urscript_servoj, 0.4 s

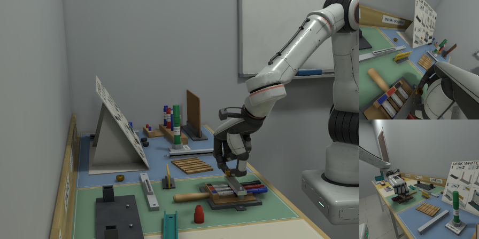R joints -41 7 113 -63 91 96, 477 185 43, 1 0 -100, 37 -93 0, 9, tips 24 44 154, 26 85 157, 9 64 89, -15 61 80, -31 60 72. Torso joints 340. Base. Camera 683 1458 483, -5 -98 -21, -100 6 -3
servoj([-0.7136, 0.1221, 1.9749, -1.0970, 1.5875, 1.6798])
rq_move(238)
set_thumb([0.024, 0.044, 0.154])
set_index([0.026, 0.085, 0.157])
set_middle([0.009, 0.064, 0.089])
set_ring([-0.015, 0.061, 0.080])
set_little([-0.031, 0.060, 0.072])
set_torso([0.340])
set_base([0.000, 0.000, 0.0000])

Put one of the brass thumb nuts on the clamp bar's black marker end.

servoj([-0.7129, 0.1240, 1.9736, -1.0956, 1.5860, 1.6800])
rq_move(231)
set_thumb([0.014, 0.042, 0.154])
set_index([0.035, 0.088, 0.156])
set_middle([0.009, 0.063, 0.094])
set_ring([-0.015, 0.060, 0.084])
set_little([-0.031, 0.059, 0.077])
